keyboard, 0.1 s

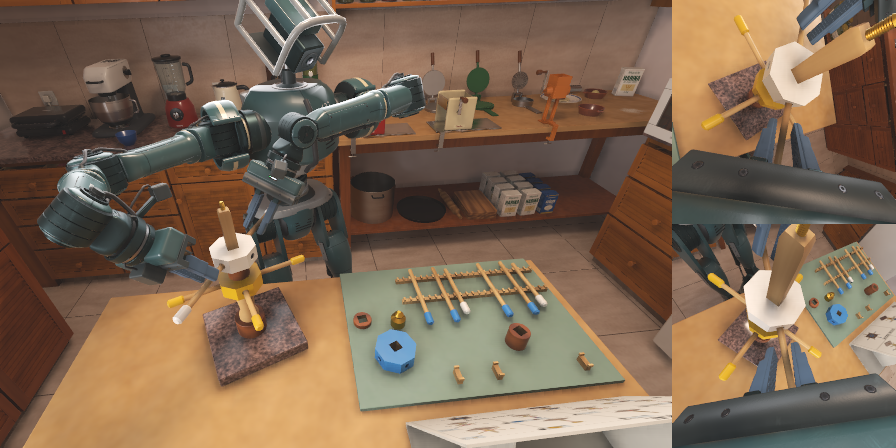R -235 399 442, 46 81 37, 88 -38 -29, 21. L -176 399 589, -46 81 -36, -88 -37 29, 21. Base. Camera 655, -2 56 83, 100 3 0

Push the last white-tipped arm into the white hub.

R> a1 r14 s4 L> d12 r11 w8 e2 l1
